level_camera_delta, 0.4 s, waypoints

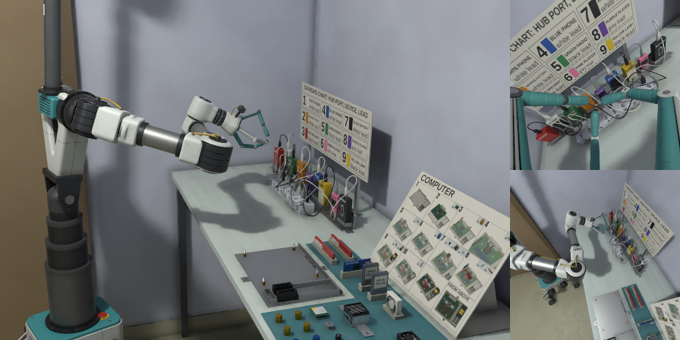R 69 581 2104, 87 46 16, -33 79 -51, 23, tips 0 -18 167, 15 9 167, -15 9 167. Base. Camera 796, 0 31 95, 100 -1 0

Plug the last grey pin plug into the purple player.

R471500490499501501499t500499500i501500500m500501500
